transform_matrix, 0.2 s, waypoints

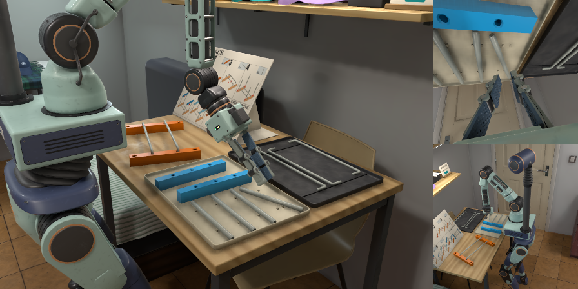R 391 -222 70, 22 -63 -74, 94 33 0, 24. Base. Camera -189 -873 498, 52 77 -37, 83 -56 0
matrix: -0.244 0.944 0.221 0.391 0.701 0.330 -0.632 -0.222 -0.670 0.001 -0.743 0.070; gripper: 0.024
base: 0.000 0.000 0.000

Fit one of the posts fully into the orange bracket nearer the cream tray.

matrix: -0.244 0.945 0.220 0.390 0.702 0.328 -0.633 -0.222 -0.670 0.000 -0.743 0.068
